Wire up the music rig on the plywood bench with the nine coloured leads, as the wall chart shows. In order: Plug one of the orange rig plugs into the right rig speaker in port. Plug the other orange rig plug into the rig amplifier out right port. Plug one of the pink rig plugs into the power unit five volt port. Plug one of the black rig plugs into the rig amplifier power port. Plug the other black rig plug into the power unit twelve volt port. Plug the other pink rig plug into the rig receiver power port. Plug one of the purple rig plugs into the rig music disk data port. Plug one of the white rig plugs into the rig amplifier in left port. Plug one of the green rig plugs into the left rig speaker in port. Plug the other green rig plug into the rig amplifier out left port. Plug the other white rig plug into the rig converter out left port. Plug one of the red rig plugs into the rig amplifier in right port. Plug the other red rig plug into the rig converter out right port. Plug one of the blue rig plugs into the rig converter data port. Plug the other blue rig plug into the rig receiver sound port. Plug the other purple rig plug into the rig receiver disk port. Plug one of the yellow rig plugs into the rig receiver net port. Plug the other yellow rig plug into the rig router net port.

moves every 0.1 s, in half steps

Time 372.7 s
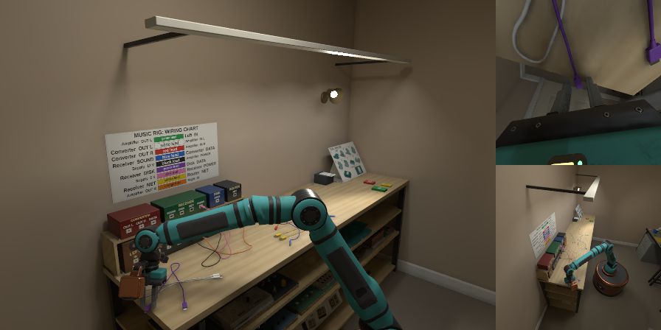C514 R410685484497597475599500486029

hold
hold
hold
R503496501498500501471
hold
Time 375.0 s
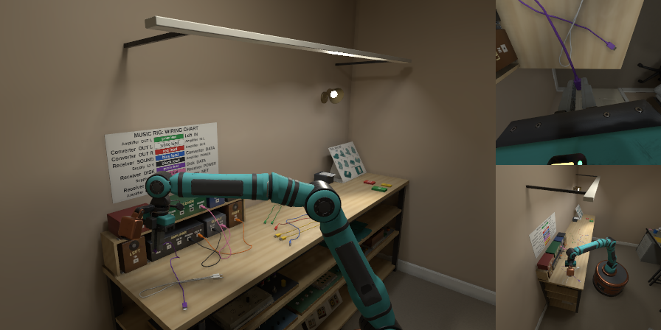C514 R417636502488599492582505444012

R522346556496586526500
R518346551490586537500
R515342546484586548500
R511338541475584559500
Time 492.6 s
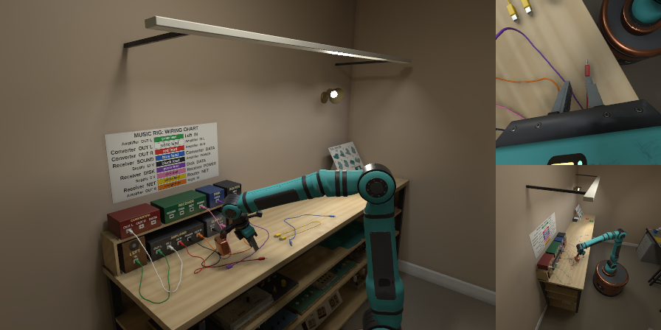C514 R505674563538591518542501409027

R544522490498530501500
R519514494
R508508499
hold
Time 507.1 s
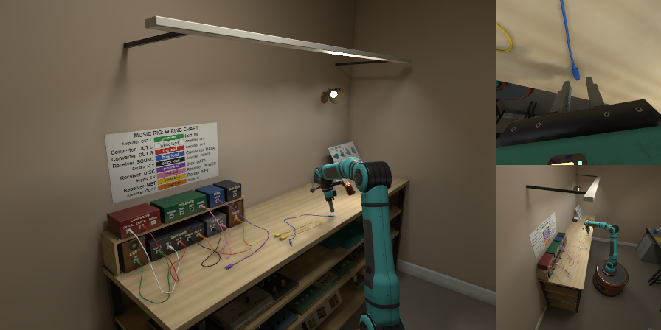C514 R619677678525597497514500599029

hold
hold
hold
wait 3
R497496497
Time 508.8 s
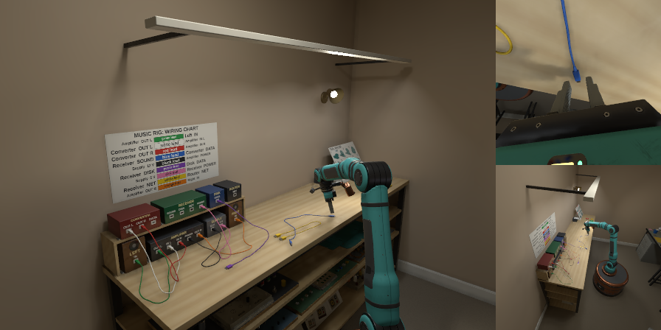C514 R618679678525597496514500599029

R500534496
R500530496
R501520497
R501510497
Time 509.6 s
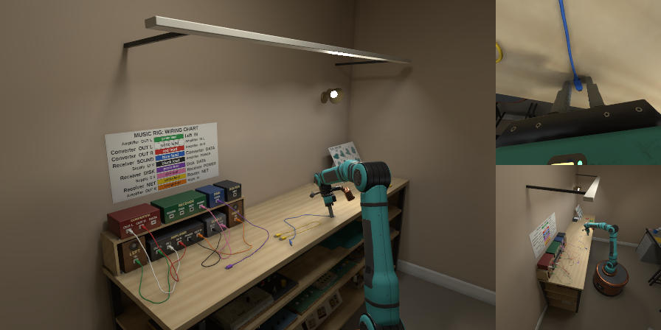C514 R618686677525597496515500599028

hold
hold
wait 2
R501492497
R500486496
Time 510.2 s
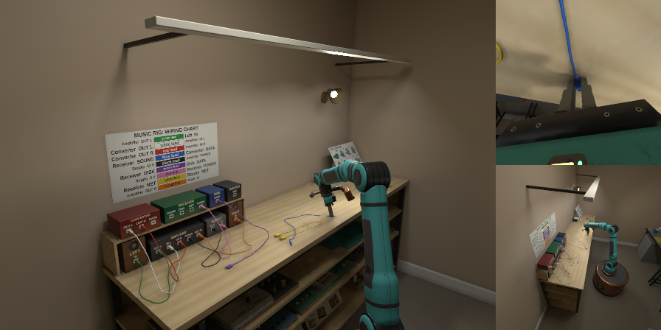C514 R618685678525597496515500599012

R497466493
R491444489
R478416479
R467392469501498502500
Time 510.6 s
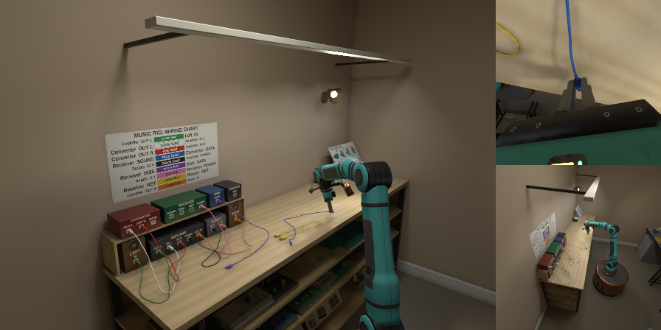C514 R616676676525597496515500599012

R452368455502496504500
R443352448502492506500
R436344443503486507500
R436340443503478507500
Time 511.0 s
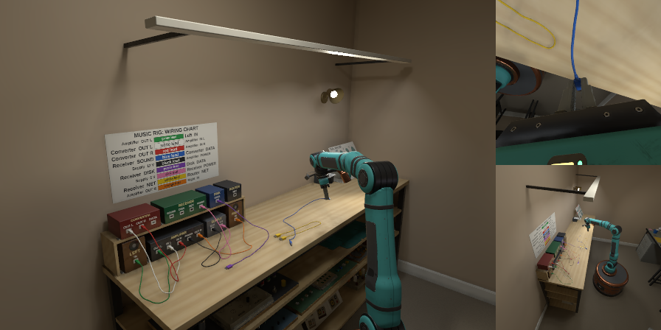C514 R606652668523597499509499600012

R434338443504470509500
R432338444507466510500
R432338444512464512500
R432340444516462513500
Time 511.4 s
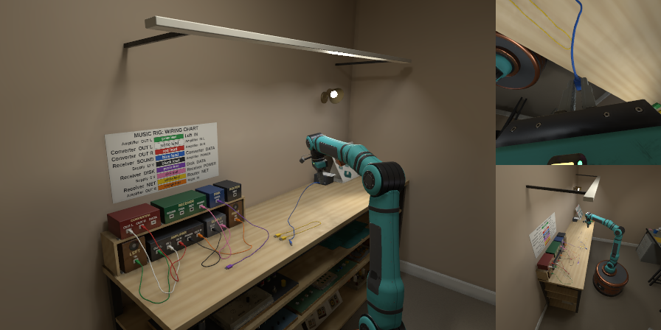C514 R597629660518598506493495600012

R432340442521460513500
R433342442526460515500
R432344438532460514500
R433346435538460516500
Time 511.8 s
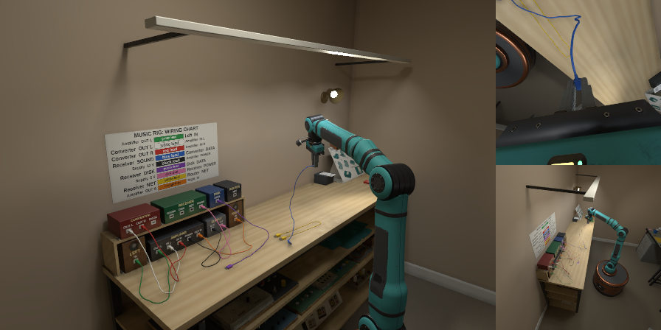C514 R585603651508597522471481594012

R433348431542460517500
R433348431547460517500
R433348431548462516500
R432346429548462516500
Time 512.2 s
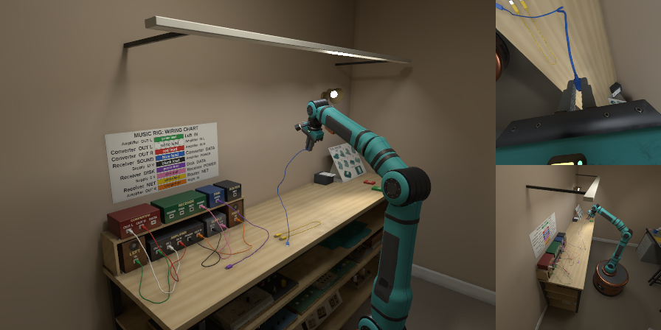C514 R572575639491587548452453575012

R432346429543462514500
R433346426540462511500
R434348424532464508500
R434354422526464504500
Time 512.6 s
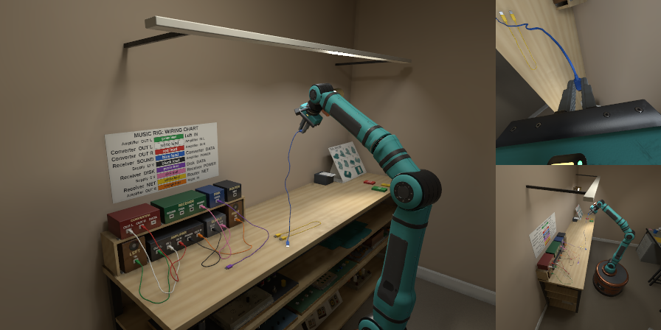C514 R562554629477576561443438554012

R432370418520464500500
R429392415514464498500
R424426409510464498500
R417458403507464497500
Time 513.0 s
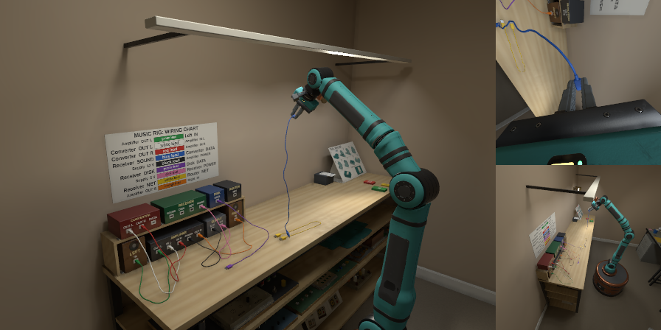C514 R551535615465570562433435535012

R411486395504462498500
R407504390503462497500
R400514384501462497500
R397518381498462496500
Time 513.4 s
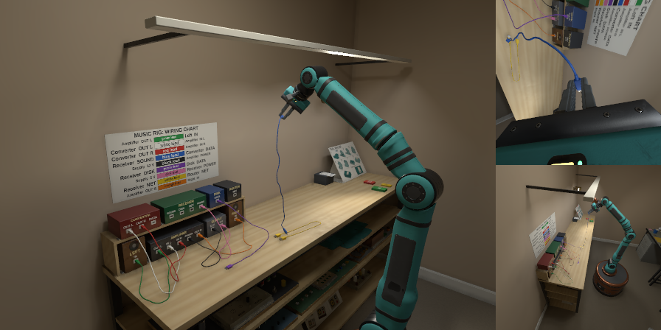C514 R533534596453569555425436517012

R395518378498462494500
R395520378497462493500
R392522381496464491500
R392524390497464488500
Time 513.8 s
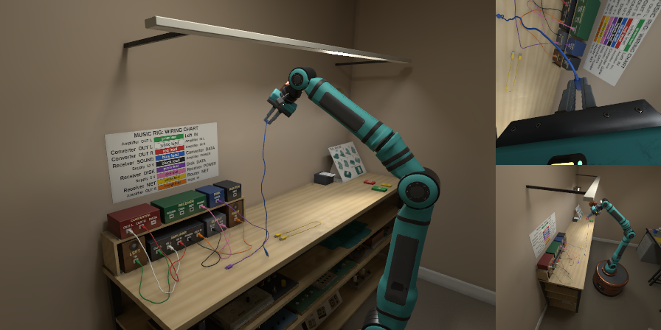C514 R515537576446572544420440501012

R388538402498466486500
R386556416501466482500
R384582432504466479500
R381602447505468476500
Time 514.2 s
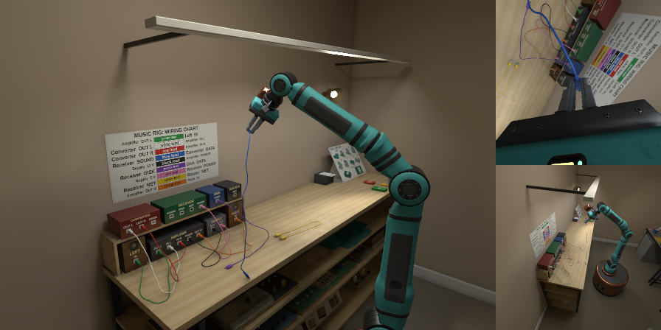C514 R497546563447577534416449484012

R378620459505468472500
R378630470506468469500
R379632476507468465500
R380632480508468464500
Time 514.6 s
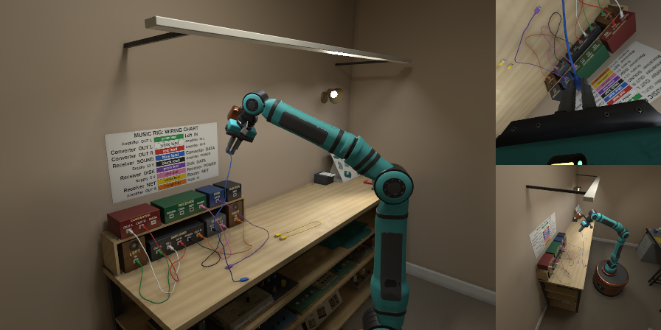C514 R476567559456585528412466467012

R380630480506466463500
R380630480507466465500
R380630480505464465500
R381628482504464470500
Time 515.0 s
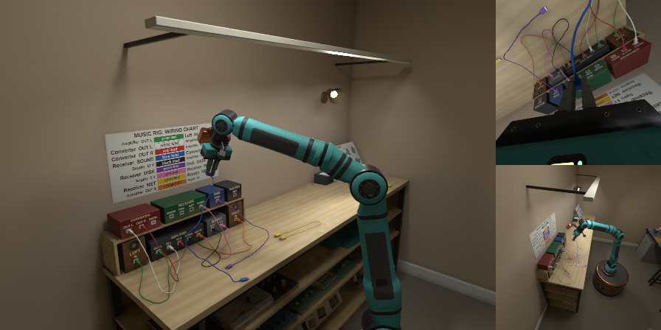C514 R458587556468591525414483451012

R381628482503464472500
R379628482503464477500
R379628482503468481500
R377626483501474487500
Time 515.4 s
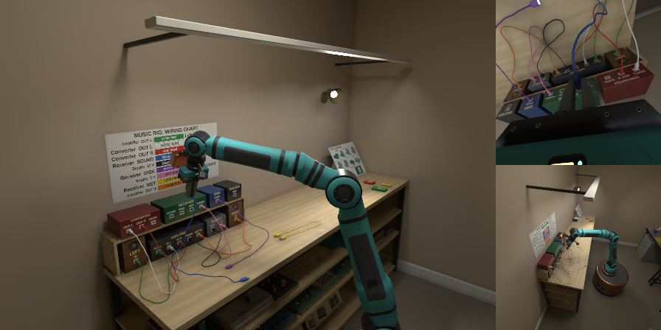C514 R438608553477595521425497434012

R374626487501482491500
R374624491500488496500
R376616501
R383602511
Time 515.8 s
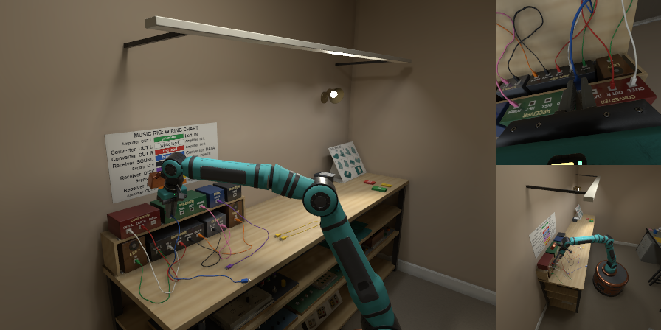C514 R414632552480596519431500428012

R403578522500500500500
R427554527
R452530525
R472512521
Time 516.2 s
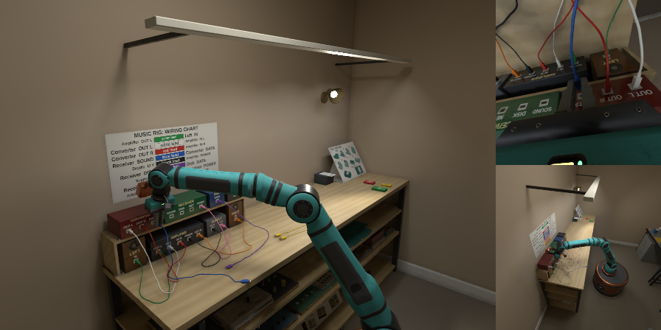C514 R401641556480596519430500428012

R487504514
R495498509
R498498505
hold
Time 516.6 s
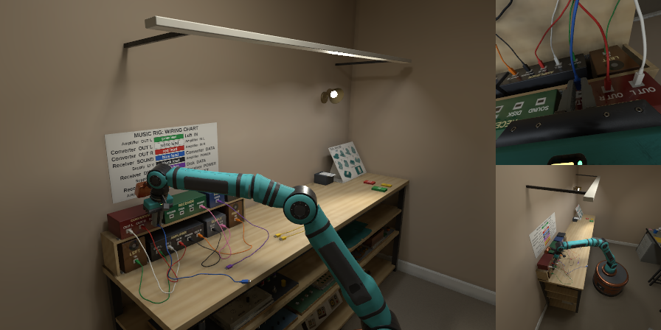C514 R400641558480596519430500428012

hold
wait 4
R505496502
R506496504
hold
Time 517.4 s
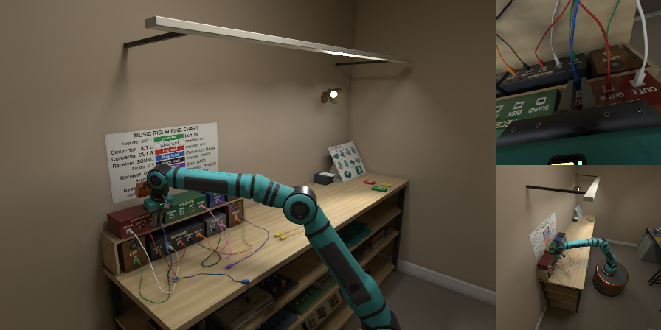C514 R400641558480596520430500428012

hold
hold
R501496502
R500496504501500502500
R495496509
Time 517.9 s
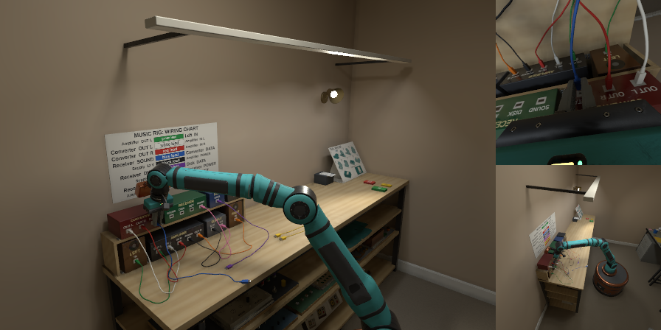C514 R400641558480596520430500428012

R492496512
R489496516501498502500
R487496516
R487498516
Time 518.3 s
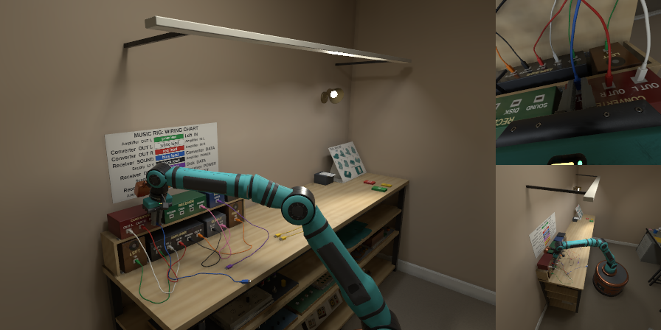C514 R398641560480596519431500428012

hold
hold
R500498504
R503498501
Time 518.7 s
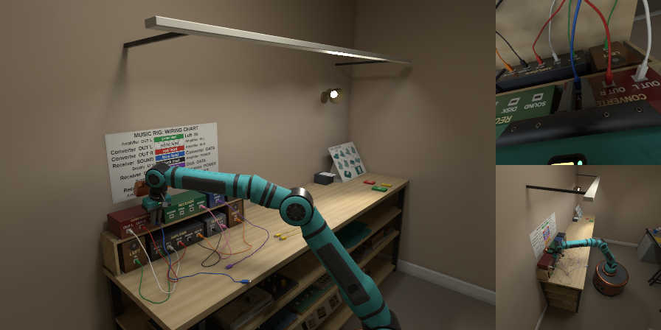C514 R398641560480596519431500428012

R504498500
R506498499
hold
hold
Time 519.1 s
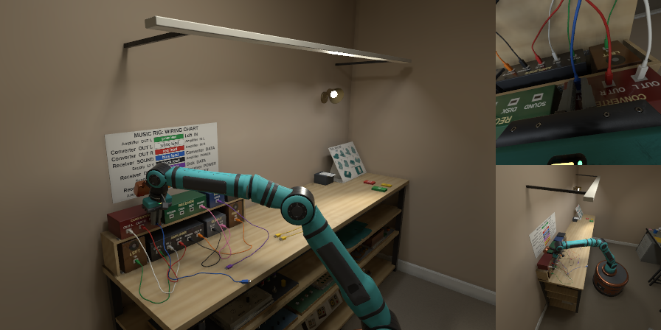C514 R398641560479596520431499427012

hold
R505496502500502500513
hold
hold
